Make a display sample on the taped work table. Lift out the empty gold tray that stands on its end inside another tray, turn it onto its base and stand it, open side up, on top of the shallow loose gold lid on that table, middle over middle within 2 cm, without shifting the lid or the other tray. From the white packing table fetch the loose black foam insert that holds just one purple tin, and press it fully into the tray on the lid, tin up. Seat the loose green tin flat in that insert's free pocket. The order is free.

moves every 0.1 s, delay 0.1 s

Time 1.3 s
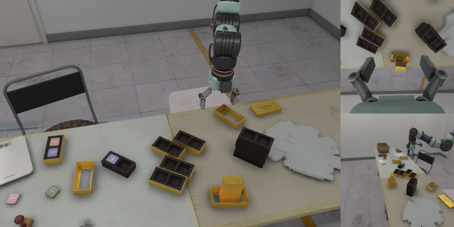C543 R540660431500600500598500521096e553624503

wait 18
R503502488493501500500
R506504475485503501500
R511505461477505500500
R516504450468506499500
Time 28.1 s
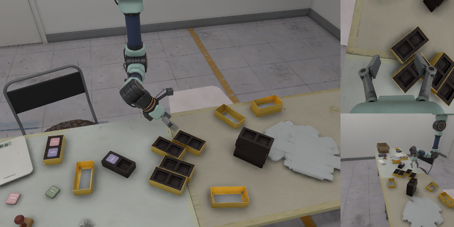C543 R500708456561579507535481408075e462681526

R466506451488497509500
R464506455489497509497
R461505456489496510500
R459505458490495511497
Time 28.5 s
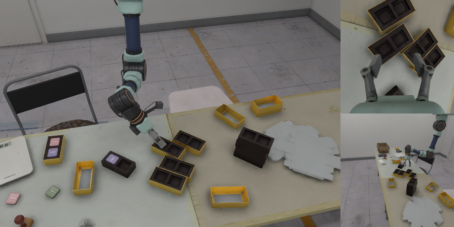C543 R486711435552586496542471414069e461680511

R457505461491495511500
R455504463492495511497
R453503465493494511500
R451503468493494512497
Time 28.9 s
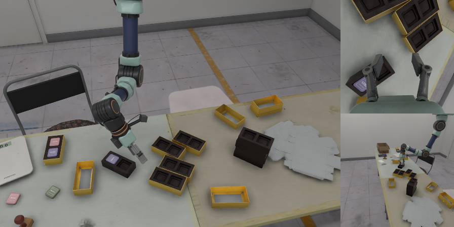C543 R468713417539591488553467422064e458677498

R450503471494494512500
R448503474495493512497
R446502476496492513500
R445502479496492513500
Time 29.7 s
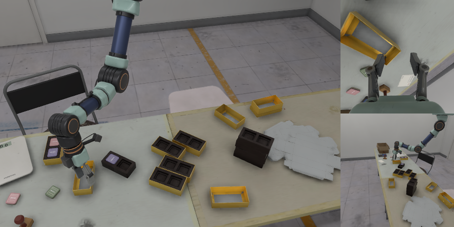C543 R421715396511598482579480442058e444665476

R444505494500491512500
R449506497501491511500
R461508499502494509500
R476509500501496506500
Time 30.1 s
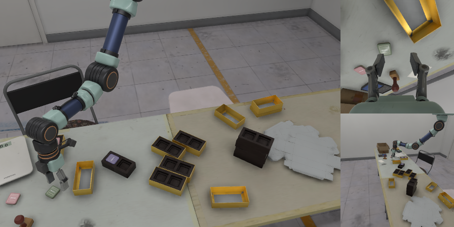C543 R398717393497599484588495453058e435658470

R489506500
hold
R500501500500500501500
hold
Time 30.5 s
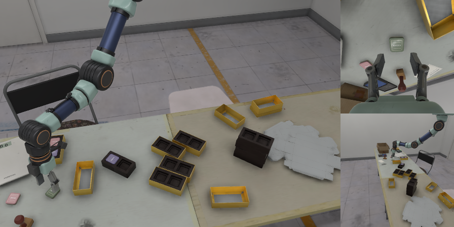C543 R391719392493598484590500456058e432655468

R500502500
R500507501
R500513502500501500497
R501517502
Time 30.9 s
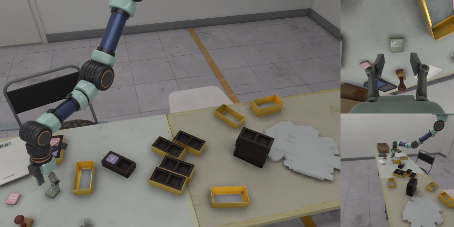C543 R391720393492598484590500456058e432655468

R500516501500501500495
R500514500
R500512501
R501508501
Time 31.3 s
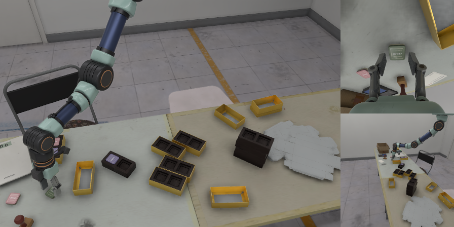C543 R391727393492599485589500455051e432654467

hold
hold
hold
R500500500500500500482
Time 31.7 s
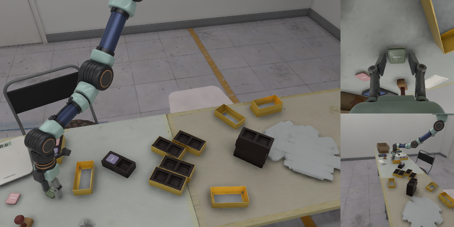C543 R391729393492598485589500455051e432654467

hold
hold
hold
hold
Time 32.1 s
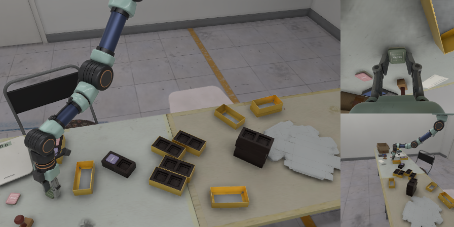C543 R391729393492598485589500455038e432654467

hold
R500498500500500500493
R500489500
R500481500500500500504
R500478500
R500480500
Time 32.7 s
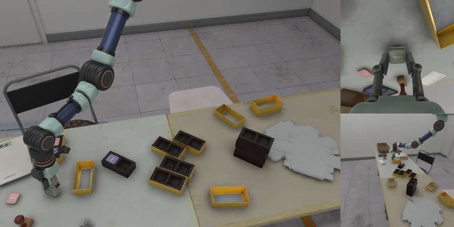C543 R391725393492598484589500455038e432655468

R500488500
hold
hold
hold
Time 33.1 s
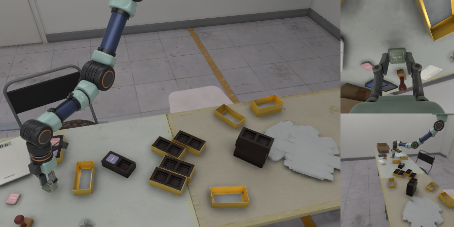C543 R391719393492598485589500455038e433656469

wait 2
R508495500501491500500
R517490500502481500500
R527489501502471500500
R534489502502463500500
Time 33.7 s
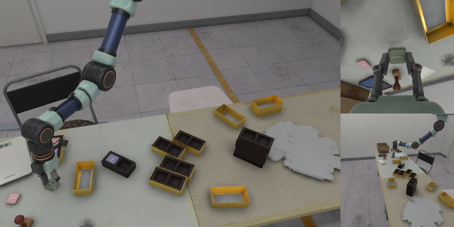C543 R395717393494599485594501467038e434657470

R538491504502460499500
R539492505502458499500
R538494507501457498500
R537496509501458498500
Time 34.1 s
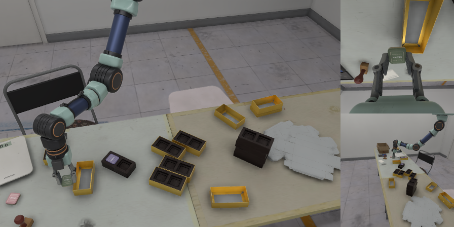C543 R410713395502599486597501526038e440662473

R536498510500458498500
R534501510499461498500
R525503508499470498500
R516504506499481499500
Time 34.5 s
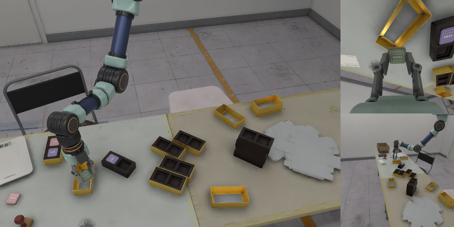C543 R426712399512599490563500577038e445665476

R508502503499490499500
hold
hold
hold
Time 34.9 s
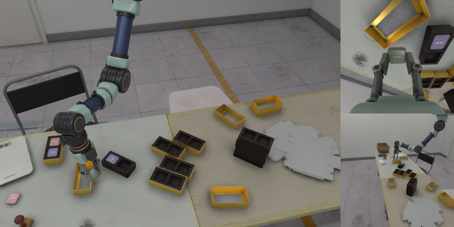C543 R431713401515599492548500588038e447667477

R508501506
R516503512
R523505517
R524505518
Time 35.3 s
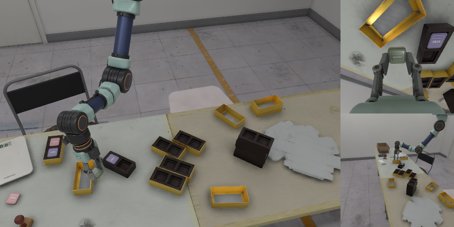C543 R434713404515599492548500588038e449669480

R525505519
R526505520
R526505520
R525505518
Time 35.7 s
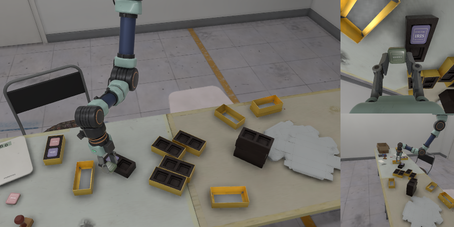C543 R445715412514599491548501587038e454674490

R520506514
R514507510
R508509506
R503510503
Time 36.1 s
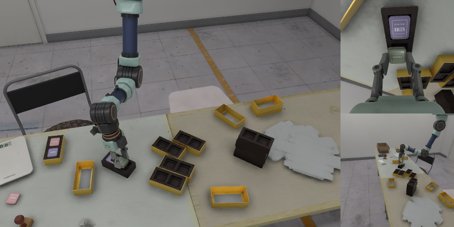C543 R454718419515599492548500587038e458677497

R501507501
hold
hold
hold
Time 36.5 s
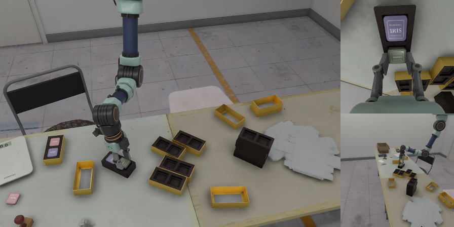C543 R455721420515599492548500588038e458677499

R499501499500501500500
R499503499
R500503500
R500503500500500501510
R500503500500500501506
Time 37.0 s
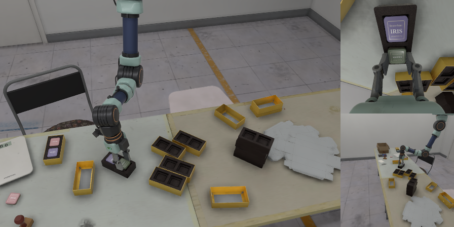C543 R455722419515599492549500587038e458677499

hold
hold
hold
hold
R500495500
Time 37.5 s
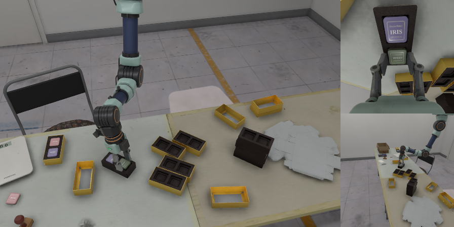C543 R455723419514599492549500587044e458677499

R500491500
R500490500
R501492500
R504496498
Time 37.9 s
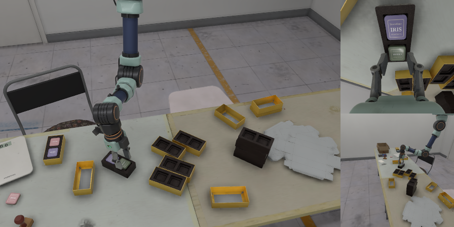C543 R455719419514599491549501587044e458677498

R507499496
R506500497
hold
hold
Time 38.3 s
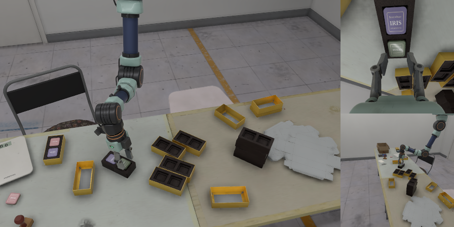C543 R457718418514599492549500587044e459677497

R500500500500500500460
R500500500500500500460
R500500500500500500460
R500500500500500500464
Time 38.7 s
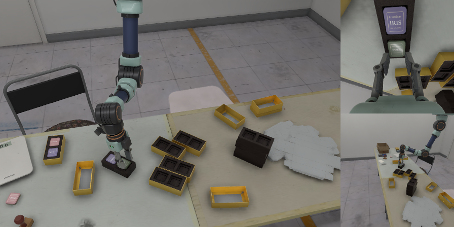C543 R457718418514599492549500587030e459677497

hold
hold
R500501500
R500506500
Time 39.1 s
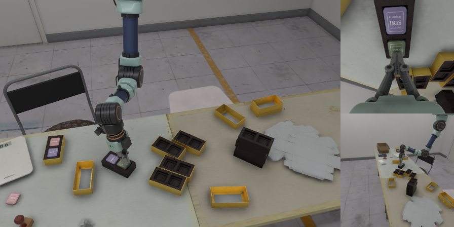C543 R457718418514599492549500587000e459677497

R500511500
R500512500
R499511501
hold
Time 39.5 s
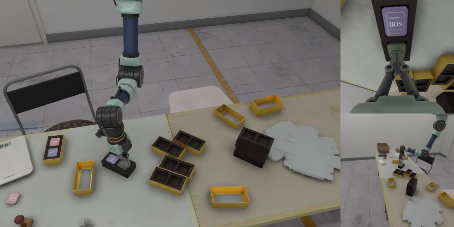C543 R457722418514599492549500587000e459677498

hold
hold
R500504501
R500502501
R499495501
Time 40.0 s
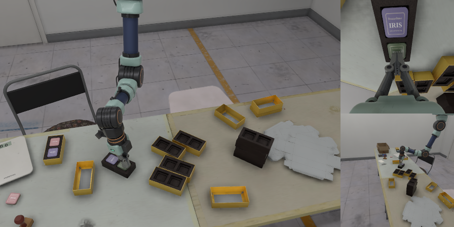C543 R457723418514599492549501587000e459677498

R497486502501500501540
R490481505503500505540
R484482509505499509540
R482491510506499509540
